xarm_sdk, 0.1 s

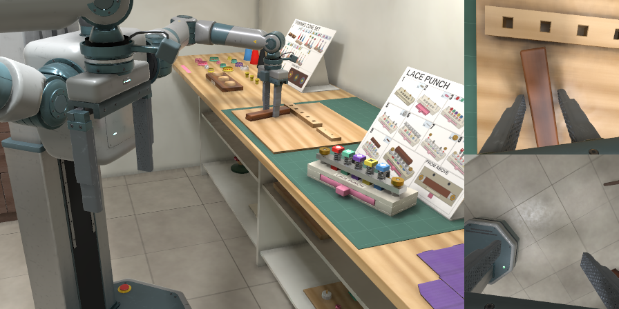R 400 -449 1072, 0 0 -100, 0 -100 0, 128. L 302 688 826, -1 0 -100, 79 -61 -1, 52. Base. Camera 774 -987 1382, -32 86 -39, 94 35 0
right.set_servo_cartesian([399.9, -449.3, 1072.5, -179.9, 0.1, 0.0])
right.set_gripper_position(850)
left.set_servo_cartesian([302.2, 688.2, 826.5, -179.6, 0.2, 52.2])
left.set_gripper_position(345)
base.move(0.0, 0.0, 0.0)

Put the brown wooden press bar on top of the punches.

right.set_servo_cartesian([399.6, -449.3, 1072.6, -179.9, 0.1, 0.0])
left.set_servo_cartesian([301.9, 687.8, 826.5, -179.6, 0.2, 52.1])
left.set_gripper_position(79)
